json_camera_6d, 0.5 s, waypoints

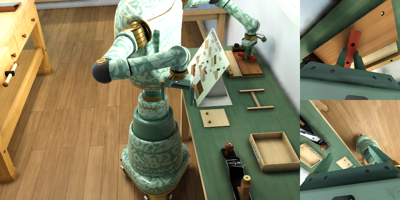R 116 -1 1439, 3 80 60, -95 -17 28, 110. L 613 -276 2164, 4 81 59, -69 45 -56, 23. Base. Camera 1157, -4 -80 -59
{"right": {"position": [0.116, -0.001, 1.439], "rotation": [-0.323, 0.575, -0.752, -0.946, -0.169, 0.277], "gripper": 0.110}, "left": {"position": [0.613, -0.276, 2.164], "rotation": [0.719, 0.386, -0.578, -0.694, 0.447, -0.564], "gripper": 0.023}, "base": [0.000, 0.000, 0.000]}

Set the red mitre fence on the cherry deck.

{"right": {"position": [0.116, -0.001, 1.439], "rotation": [-0.323, 0.575, -0.752, -0.946, -0.169, 0.277], "gripper": 0.110}, "left": {"position": [0.612, -0.270, 2.170], "rotation": [0.719, 0.387, -0.578, -0.694, 0.447, -0.564], "gripper": 0.000}, "base": [0.000, 0.000, 0.000]}
